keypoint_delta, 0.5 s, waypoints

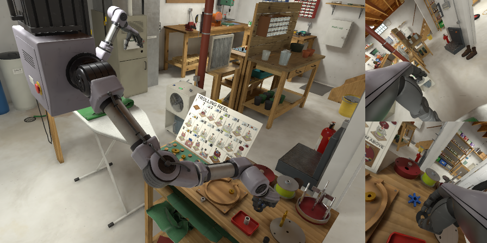R 361 752 653, 0 100 1, 85 0 52, 18, tips 14 29 125, 22 60 126, 5 64 126, -12 42 56, -28 39 51. L -287 390 1564, 0 100 0, -73 0 -68, 96, tips 15 12 123, 26 -105 124, 5 -106 125, -16 -106 122, -40 -102 103. Base. Camera 805, 4 51 86, 100 -7 0

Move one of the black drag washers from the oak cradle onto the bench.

R512523494513501507487501494t502514496i500494498m500492497r500500500l500500501 L500500500500500500500500500t500500500 B500500500
